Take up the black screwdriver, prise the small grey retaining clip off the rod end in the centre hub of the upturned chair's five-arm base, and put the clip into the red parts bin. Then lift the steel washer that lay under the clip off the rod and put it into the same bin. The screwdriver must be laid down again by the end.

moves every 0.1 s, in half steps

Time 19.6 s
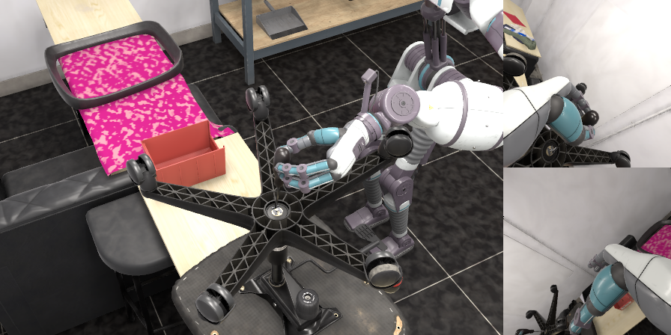C545 R488662641500533406404526509119t521486652i530630654m506630655e505715774 L509701454403525508505487599025t521466653i529421654m506420654e673712492

L503508492505500504500
L503512492506500502500
L503514490508500503500
L504516488510500503500
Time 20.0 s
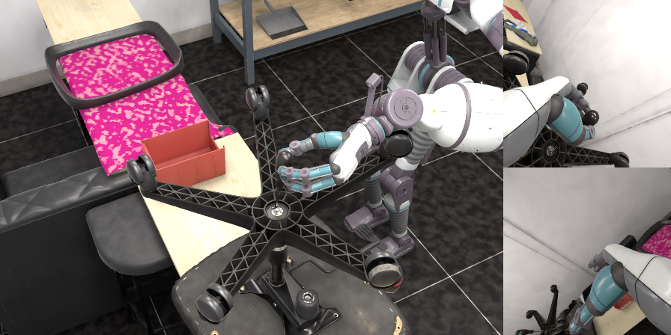C545 R488662641500533405404526509119t521486652i530630654m506630655e505714774 L510702453403522509505484599025t521466653i530421654m506420654e674712493

L505518484512500504500
L507518480514500505500
L507520480515500506500
L505522479516500505500
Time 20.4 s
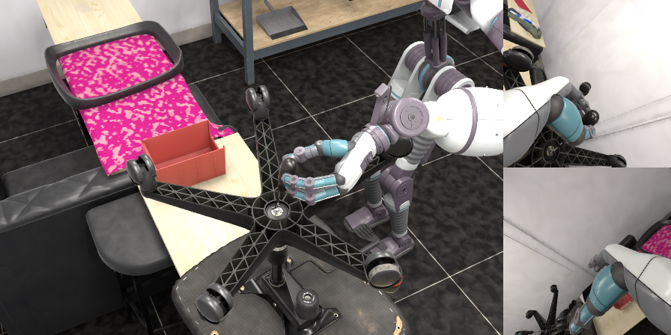C545 R488662641500533406404526509119t521486652i530630654m506630655e505715774 L512703449402516510506475597025t522466653i530421654m506421654e676711493

L504522481516500505500
L506522482516502505500
L506522482515502506500
L505522484515500506500
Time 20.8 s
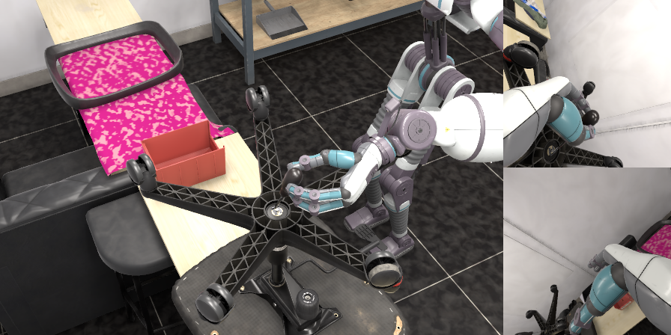C545 R488662641500533406404526509119t521486652i530630654m506630655e505715774 L514705445401511512507466594025t522466653i530421654m506421654e678710493

L502520487514500505500
L505506486511500505500
L506504492506500502500
hold
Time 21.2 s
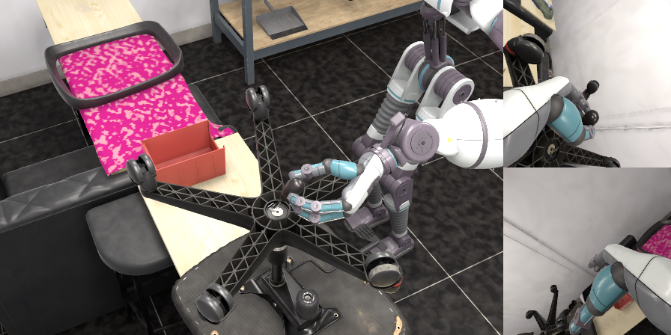C545 R488662641500533406404526509119t521486652i530630654m506630655e504715774 L515708442401506513509458590025t521466653i529421654m506421654e679710494

hold
hold
hold
Lt502473492m501510496
